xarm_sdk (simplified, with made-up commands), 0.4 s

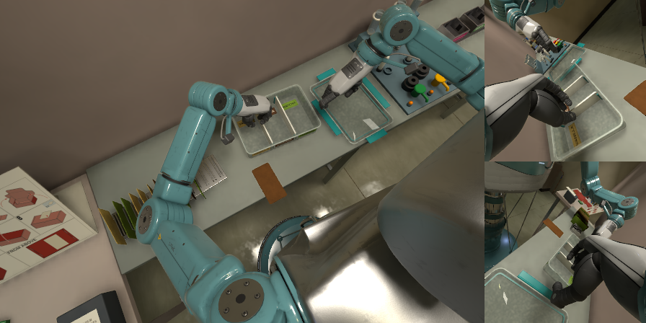R 411 -161 125, 0 0 -100, -8 100 0, 36, tips 15 12 112, 15 82 113, 6 44 74. L 465 51 88, 3 -4 -100, -4 100 -4, 14, tips 15 -33 125, 21 -61 125, 4 -61 125. Base. Camera 134 204 786, 32 -9 -94, -40 -91 -5
right.set_servo_cartesian([411.5, -160.9, 125.4, 180.0, -0.1, -175.6])
right.set_gripper_position(317)
right.move_thumb(15.5, 11.9, 111.8)
right.move_index(15.4, 81.7, 112.8)
right.move_middle(6.2, 43.8, 74.5)
left.set_servo_cartesian([464.7, 51.2, 87.8, -177.7, 1.8, -177.8])
left.set_gripper_position(122)
left.move_thumb(14.9, -32.6, 124.8)
left.move_index(21.0, -61.3, 125.4)
left.move_middle(4.1, -61.4, 125.0)
base.move(0.0, 0.0, 0.0)

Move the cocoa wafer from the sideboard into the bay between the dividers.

right.set_servo_cartesian([388.4, -63.0, 105.5, 179.8, 0.0, -175.6])
right.set_gripper_position(323)
right.move_thumb(15.4, 11.8, 112.1)
right.move_index(15.4, 82.1, 113.3)
right.move_middle(6.2, 43.9, 74.6)
left.set_servo_cartesian([436.7, 141.1, 92.0, -178.9, 0.7, -176.0])
left.set_gripper_position(127)
left.move_thumb(15.0, -31.7, 124.8)
left.move_middle(4.2, -61.5, 125.0)
base.move(-0.2, -0.1, 0.0)
